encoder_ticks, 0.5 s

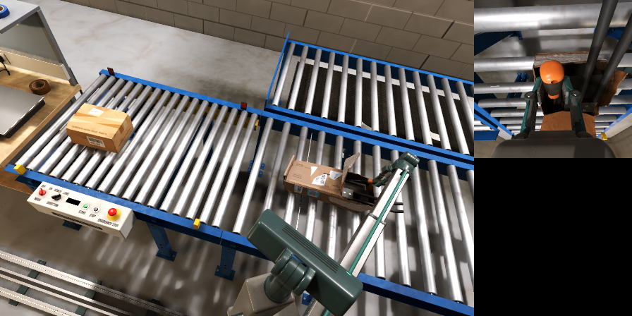R joints -35 95 281 283 9 -99 68, 849 608 918, -15 9 -99, -52 -86 0, 32. Torso joints 560. Base. Camera -236 79 2176, 22 55 -81, 96 -27 8
1647,3131,281,283,2152,918,2817,32,560,0,0,2048

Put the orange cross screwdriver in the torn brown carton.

1633,3100,275,278,2229,918,2834,0,560,0,0,2048
